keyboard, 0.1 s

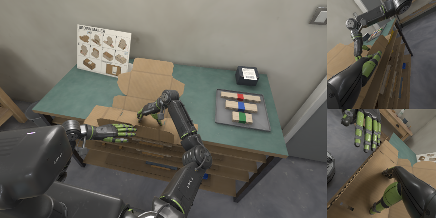R -84 748 597, 0 100 1, -97 0 24, 96, tips 15 -12 123, 21 106 124, 3 108 125, -13 107 121, -28 104 102. L -233 732 454, 19 98 7, -89 20 -40, 29, tips 56 -104 74, 26 -141 100, 5 -153 102, -17 -144 98, -38 -121 88. Base. Camera 1564, -1 73 68, 100 2 0

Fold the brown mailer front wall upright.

L> d3 r3 w7 k2 q1 j3 x1
